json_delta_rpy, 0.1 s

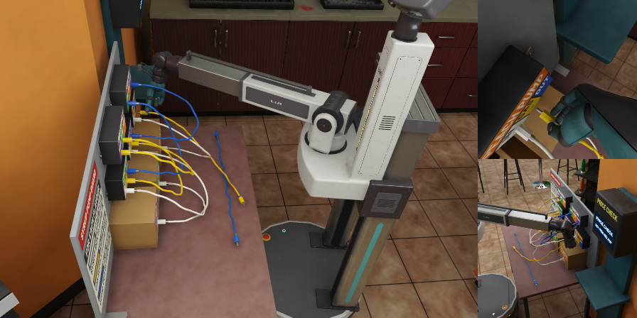R 782 -243 980, 13 77 -62, 22 -63 -74, 10, tips 17 35 122, 23 63 123, 6 58 125, -8 28 64, -17 31 56. Base. Camera 394 1285 2095, -1 -75 -66, -100 -4 6

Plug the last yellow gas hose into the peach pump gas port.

{"arm": {"position": {"x": 4.7, "y": 0.3, "z": -0.5}, "grip": 0.00}}
